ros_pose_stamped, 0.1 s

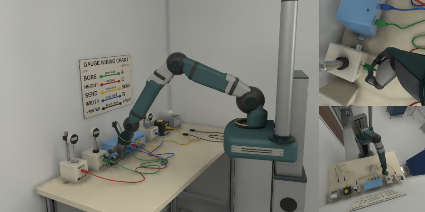R 717 73 43, 68 51 -53, -15 -61 -78, 4, tips 17 34 106, 18 60 107, 6 46 62. Base. Camera 9 1314 626, 32 -92 -22, -95 -32 -3
pose: {position: {x: 0.7173, y: 0.0725, z: 0.0433}, orientation: {x: -0.846, y: 0.226, z: -0.299, w: 0.380}}
gripper: {position: 0.0040}
thumb: {thumb_x: 0.0174, thumb_y: 0.0336, thumb_z: 0.1058}
index: {index_x: 0.0182, index_y: 0.0598, index_z: 0.1075}
middle: {middle_x: 0.0063, middle_y: 0.0455, middle_z: 0.0621}
base: {forward: 0.0000, left: 0.0000, turn_left: 0.000}

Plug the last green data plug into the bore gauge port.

pose: {position: {x: 0.7279, y: 0.0710, z: 0.0452}, orientation: {x: -0.845, y: 0.229, z: -0.301, w: 0.379}}
gripper: {position: 0.0000}
thumb: {thumb_x: 0.0198, thumb_y: 0.0516, thumb_z: 0.0956}
index: {index_x: 0.0225, index_y: 0.0407, index_z: 0.0945}
middle: {middle_x: 0.0063, middle_y: 0.0455, middle_z: 0.0622}
